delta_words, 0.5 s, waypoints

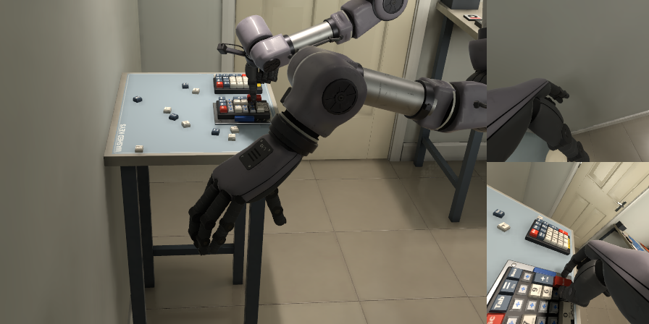R 54 653 1458, 0 100 0, 26 0 96, 7, tips 14 30 124, 22 60 126, 5 45 63, -12 43 56, -28 40 51. L 12 486 650, 0 100 0, 94 0 35, 96, tips 15 12 123, 26 -105 124, 5 -106 125, -16 -106 122, -40 -102 103. Base. Camera 700, 2 51 86, 100 -4 0

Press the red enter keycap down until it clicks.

R right 6 up 10 away 12 tipaway 5 tipleft 1 open 11t501492500i501510500m500499509r500497509l500498507 L right 0 B500500500
